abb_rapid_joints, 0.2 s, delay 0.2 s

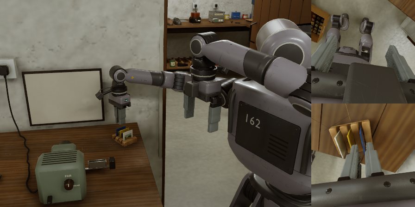R joints -14 81 28 88 -99 104 -16, 334 -599 947, -1 0 -100, 17 -99 0, 14. L joints 130 -4 -90 74 -51 98 -99, 335 -67 1162, 0 0 -100, 0 -100 0, 94. Torso joints 349. Camera 863 563 1540, -48 -79 -38, -85 52 0
T_ROB_R: MoveAbsJ [-14.1,81.5,28.3,87.7,-99.3,104.0,-16.3], vmax, fine, tool0;
T_ROB_R: g_MoveTo 14.0;
T_ROB_L: MoveAbsJ [129.8,-3.8,-89.5,74.5,-50.8,97.8,-98.6], vmax, fine, tool0;
T_ROB_L: g_MoveTo 94.0;
Set_torso [348.8];

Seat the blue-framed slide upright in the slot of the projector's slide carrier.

T_ROB_R: MoveAbsJ [-15.0,79.7,26.9,88.2,-100.7,101.6,-16.3], vmax, fine, tool0;
